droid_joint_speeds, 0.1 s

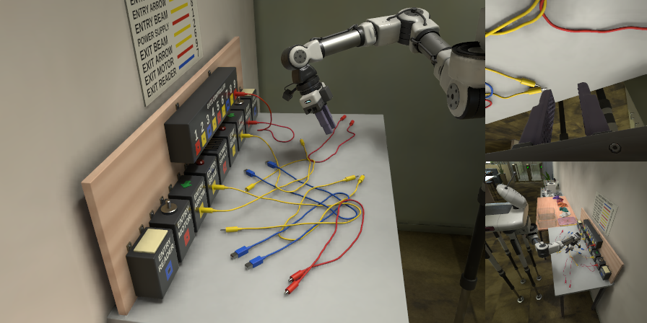R joints 76 104 -93 111 121 -101 -135, 576 -140 117, -44 8 -89, -19 -98 0, 28. Torso joints 638. Base. Camera 516 1052 643, 24 -85 -47, -97 -23 -8

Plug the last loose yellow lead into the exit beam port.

[-0.10, -0.01, 0.09, 0.54, -0.32, -0.06, -0.52, 0.75, -0.001, 0.000, 0.000, 0.00]
